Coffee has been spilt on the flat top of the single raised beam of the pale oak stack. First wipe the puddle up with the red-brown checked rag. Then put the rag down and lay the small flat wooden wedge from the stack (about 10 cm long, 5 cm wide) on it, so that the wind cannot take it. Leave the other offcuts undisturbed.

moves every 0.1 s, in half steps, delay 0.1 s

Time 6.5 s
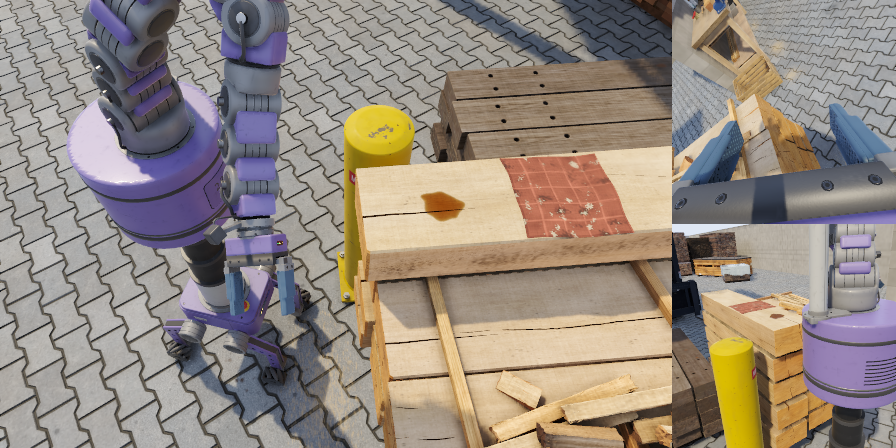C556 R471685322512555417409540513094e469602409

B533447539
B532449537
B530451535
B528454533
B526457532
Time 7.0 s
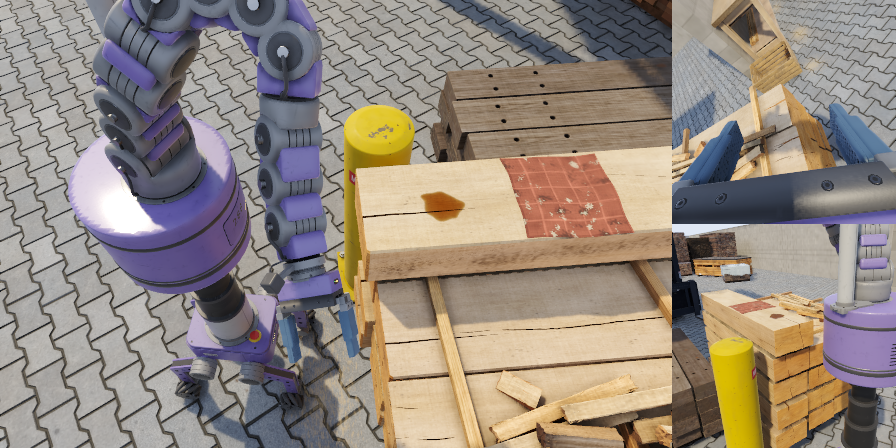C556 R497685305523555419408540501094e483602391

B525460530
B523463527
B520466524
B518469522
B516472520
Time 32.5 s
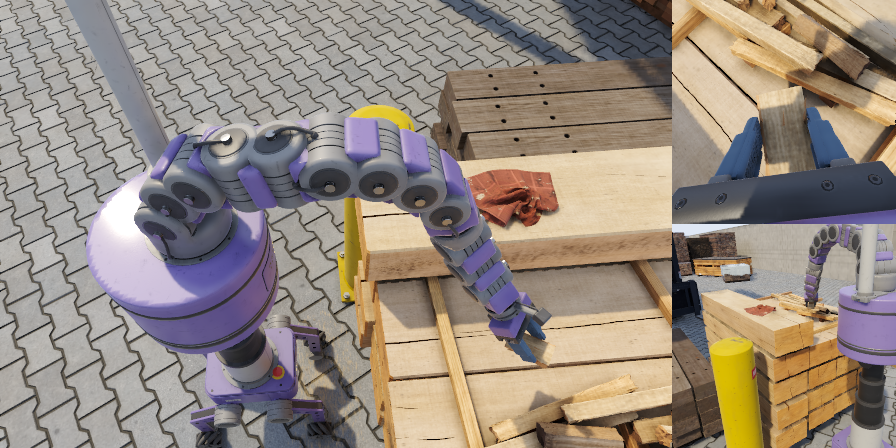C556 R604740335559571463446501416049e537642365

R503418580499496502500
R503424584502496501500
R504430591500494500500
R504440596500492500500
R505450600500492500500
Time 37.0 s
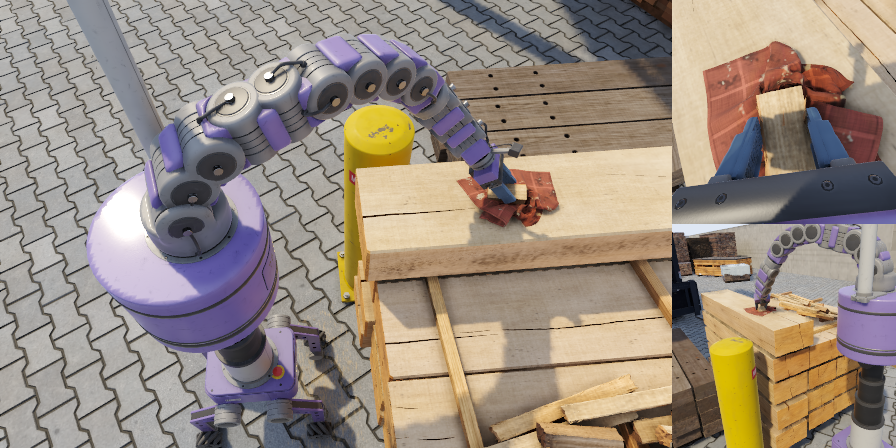C556 R607733429568572483476500403049e529640426

hold
R497498496500500500517
hold
hold
hold
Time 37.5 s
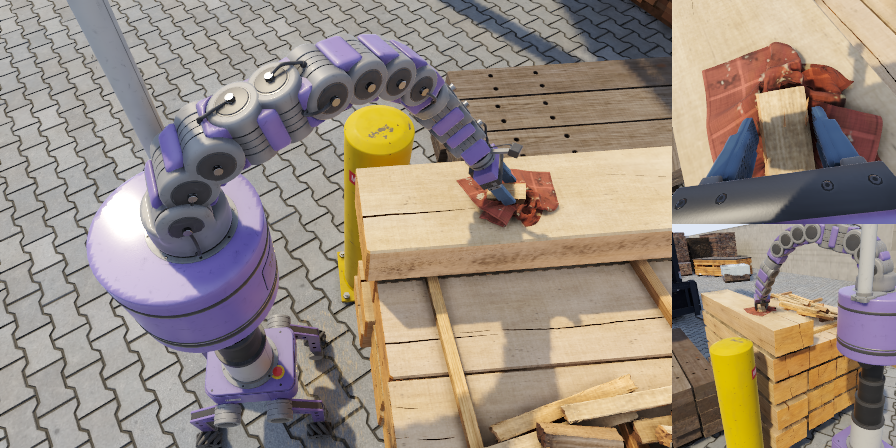C556 R607733429568572483476500403064e529641426

hold
R489482499
R477460502
R460436505
R446422509
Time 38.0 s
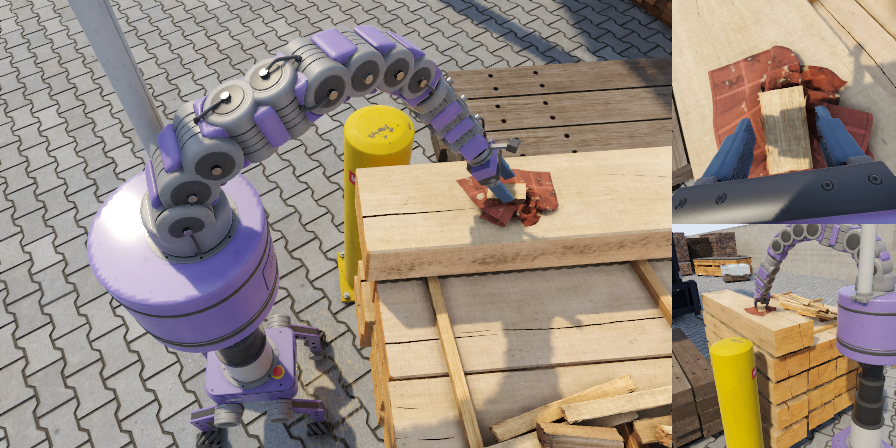C556 R604728429568572483476500403066e527636426

R434414512
R428416516
R429422514
R435428515
R446446509
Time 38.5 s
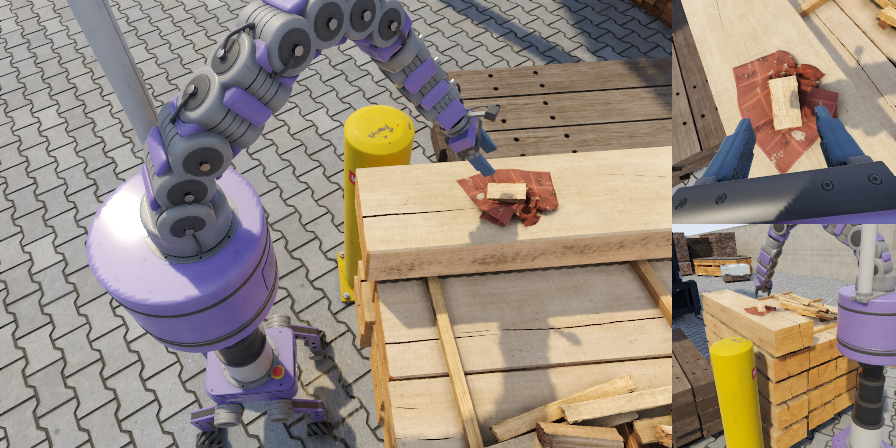C556 R587707433568571484477500403066e511615432

R465462507
R480484504
R493492501
hold
hold
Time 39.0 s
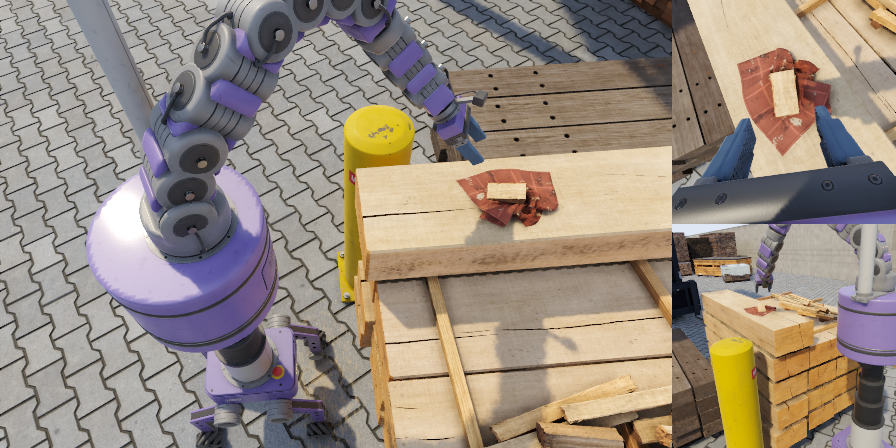C556 R581700435568572484476500403066e504606434

hold
hold
hold
hold
hold
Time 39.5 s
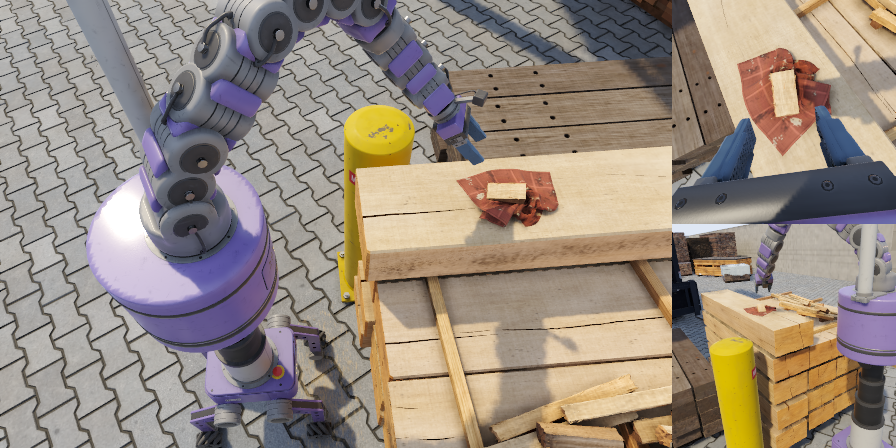C556 R581700435568572484476500403066e504606434

hold
hold
hold
hold
hold
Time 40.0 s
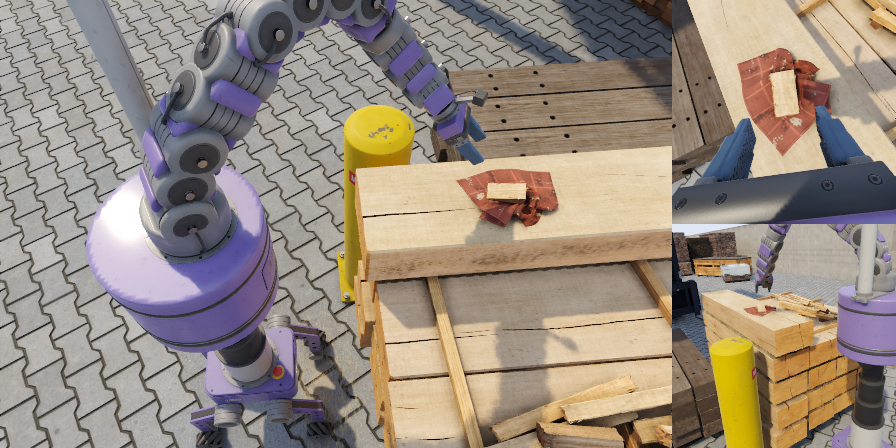C556 R581700435568572484476500403066e504606434

hold
hold
hold
hold
hold
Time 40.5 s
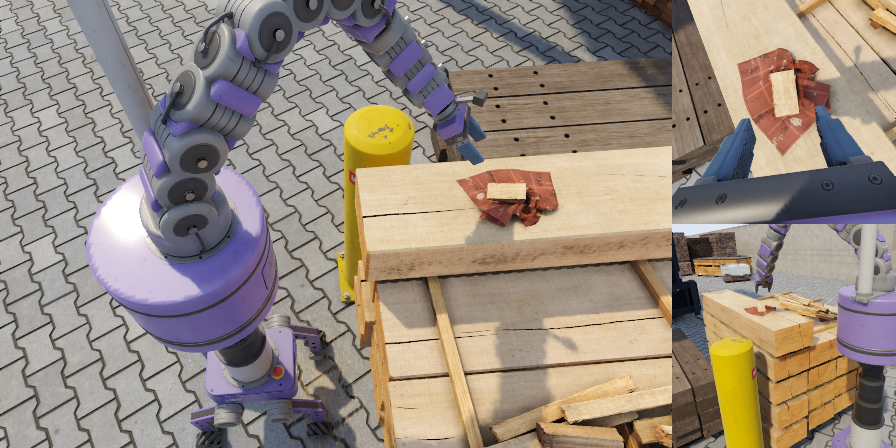C556 R581700435568572484476500403066e504606434

done
